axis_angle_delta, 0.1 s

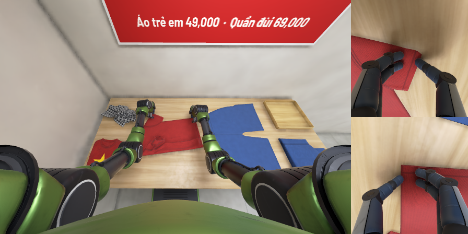R 634 -151 818, 1 0 -100, -95 -30 -1, 23, tips 0 -21 146, 12 20 146, -12 19 146. L 675 202 818, 0 1 -100, 97 -24 0, 22, tips 0 19 145, 12 -20 147, -12 -20 146. Base. Head 0 57. Camera 101 0 1678, 54 0 -84, 0 -100 0

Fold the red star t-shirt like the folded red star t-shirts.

right position: 0.0 0.0 -0.5; gripper: 2.1; thumb: 0.0 0.3 -0.1; index: 0.0 -0.1 0.0; middle: 0.0 -0.1 0.0
left position: -0.1 0.0 -0.4; rotation: -0.05 0.97 0.23 0.2; gripper: 2.0; thumb: 0.0 -0.3 -0.1; index: 0.0 0.3 -0.1; middle: 0.0 0.2 -0.1
base: 0.0 0.0 0.0
